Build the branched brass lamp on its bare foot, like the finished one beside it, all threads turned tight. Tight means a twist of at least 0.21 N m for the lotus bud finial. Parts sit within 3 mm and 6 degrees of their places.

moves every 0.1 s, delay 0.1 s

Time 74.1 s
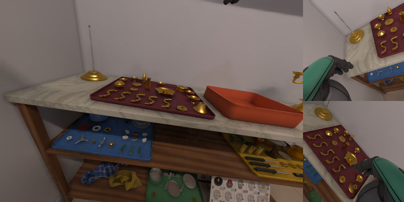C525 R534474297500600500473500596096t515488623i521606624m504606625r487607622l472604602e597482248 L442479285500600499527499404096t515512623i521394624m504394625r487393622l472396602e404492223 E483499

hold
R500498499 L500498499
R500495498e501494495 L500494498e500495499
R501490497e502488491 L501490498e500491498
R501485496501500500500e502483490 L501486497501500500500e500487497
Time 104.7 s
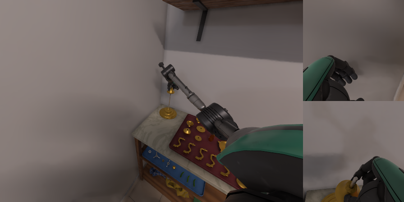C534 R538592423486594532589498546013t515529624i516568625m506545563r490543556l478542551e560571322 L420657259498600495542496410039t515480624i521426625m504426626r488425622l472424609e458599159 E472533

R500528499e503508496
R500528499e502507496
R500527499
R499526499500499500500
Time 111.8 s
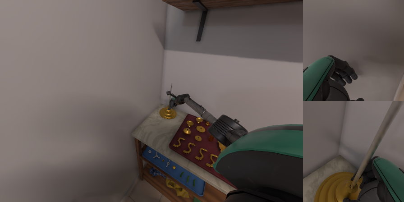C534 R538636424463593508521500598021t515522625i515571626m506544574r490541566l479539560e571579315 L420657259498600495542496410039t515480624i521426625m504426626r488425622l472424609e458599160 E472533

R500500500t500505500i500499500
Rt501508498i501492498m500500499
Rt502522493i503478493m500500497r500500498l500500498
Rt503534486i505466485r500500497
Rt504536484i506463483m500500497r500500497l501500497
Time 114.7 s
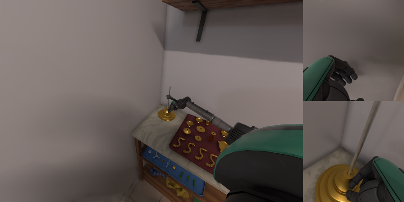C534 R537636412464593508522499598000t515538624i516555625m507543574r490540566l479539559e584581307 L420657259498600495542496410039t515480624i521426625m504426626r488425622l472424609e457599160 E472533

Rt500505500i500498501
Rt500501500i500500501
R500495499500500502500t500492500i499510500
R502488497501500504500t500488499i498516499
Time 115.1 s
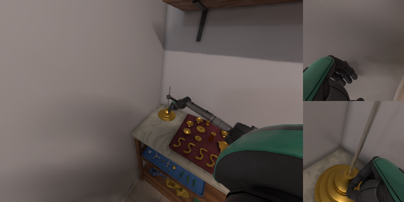C534 R537636412464593508522500598000t515540625i516553626m506544574r490540566l479539560e584581307 L420657259498600495542496410039t515480624i521426625m504426626r488425622l472424609e458599160 E472533

R505487499502501508500i498517498
R505492503503502512500t500494500i499513499
R505496506504503516500
R505498508504503517500i500498501
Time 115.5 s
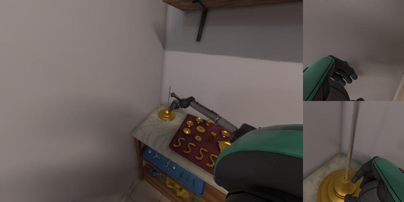C534 R538632413452587512524499597014t515529624i515571624m507544575r490540566l479539560e587580305 L420657259498600495542496410039t515480624i521426625m504426626r488425622l472424609e458599160 E472533

R504499508505503517500i500494501
R503499508505503517500i500494501
R501499508504503515500i500496500
R497500508503502511500i500498500
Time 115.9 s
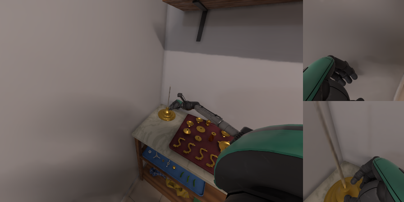C534 R539631417432571520528500596012t515528624i515567625m507544574r490540566l479539560e587582303 L420657259498600495542496410039t515480624i521426625m504426626r488425622l472424609e458599160 E472533

R492500507502501507500
R487501505
R485500505
R486501505
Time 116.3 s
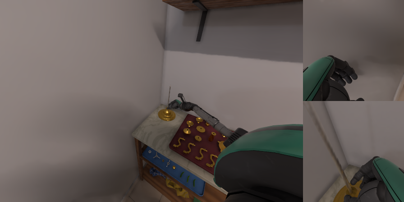C534 R535631419427564522529500596012t515528624i515566625m507544574r490540566l479539560e583585304 L420657259498600495542496410039t515480624i521426625m504426626r488425622l472424609e458599160 E472533

R490500503
hold
R499499500
hold
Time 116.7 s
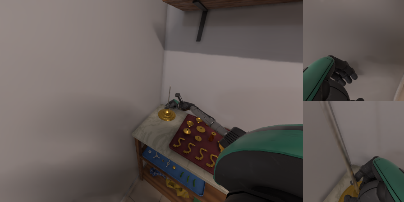C534 R532631420427564522529500596012t515528624i515566625m507544574r490540566l479539560e580585305 L420658259498600495542496410039t515480624i521426625m504426626r488425622l472424609e458599160 E472533

Rt500501500i500499500
Rt500505500i500495500
hold
Rt500505500i501495500
Rt500505500i501495500
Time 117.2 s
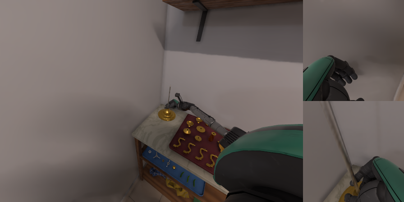C534 R532631420427564522529500596008t515531625i515563625m507544574r490540566l479539560e580585305 L420658259498600495542496410039t515480624i521426625m504426626r488425622l472424609e458599160 E472533

Rt500505500i501495500
Rt500505500i500495500
Rt500505500i500495500
Rt500505500i500495500
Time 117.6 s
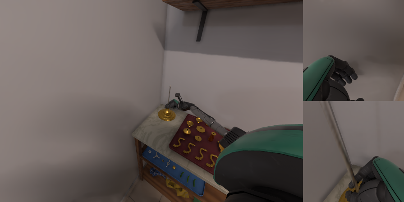C534 R532631420427564522529500596000t515537625i516556626m507544574r490540566l479539560e580585305 L420657259498600495542496410039t515480624i521426625m504426626r488425622l472424609e458599160 E472533

Rt500503499i500497499
Rt501514495i502486495m500500498r500500498l500500498
R501500498t503525489i505475488m500500497r500500497l500500497
R501500496t502516495i503485494m500500497r500500497l501500497
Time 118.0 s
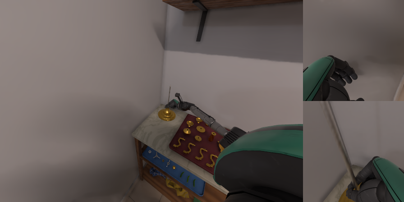C534 R532631420427565522529500596000t515541624i517552626m507544574r490540566l479539559e580585305 L420658259498600495542496410039t515480624i521426625m504426626r488425622l472424609e458599160 E472533

R502499493t501507498i501494498m500500497r500500497l501501497
R502499492t500504498i500495498m500500497r500500497
R502500491m500500497r500500497l500500498
R503501489t500502499i501491497m500500497r500501498l500500498
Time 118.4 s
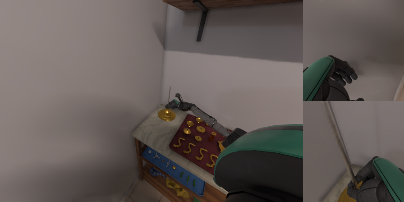C534 R532630419427564522529500596000t515544624i517556627m507544570r490540561l479540555e582585304 L420658259498600495542496410039t515480624i521426625m504426626r488425622l472424609e458599159 E472533

R504501488t501503499i502488496m500500499l500500499
R505501486t502516493i504472489r500501500l500500501
R504501485t504528485i507457478m500500499r500501500l500501500
R504502485t504528484i508452474m500501498r500501498l500501498
